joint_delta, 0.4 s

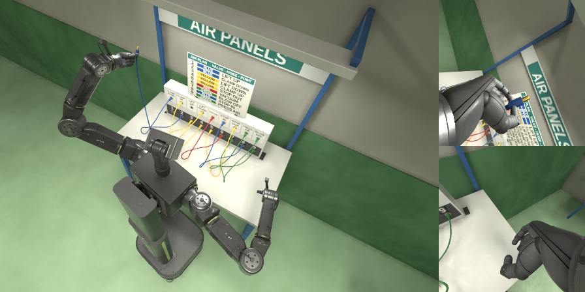R joints 86 104 -82 127 88 -65 84, 394 -374 1051, 9 62 -78, 65 -63 -42, 14, tips 14 21 91, 14 58 91, 6 37 63, -8 34 56, -17 33 50. L joints 48 138 8 96 128 -69 129, 291 381 1563, 89 -45 -3, -38 -78 50, 3, tips 14 -27 90, 15 -48 92, 6 -37 53, -8 -36 46, -19 -35 43. Torso joints 740. Base. Camera -244 -444 2212, 50 30 -81, 63 -77 10

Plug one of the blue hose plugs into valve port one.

R500500500500500500500501t500499500i500501500m500500500r500500500l500500499 L500500500500500500500497t502489495i502511494m500500500r500500500l500500500 B500500500
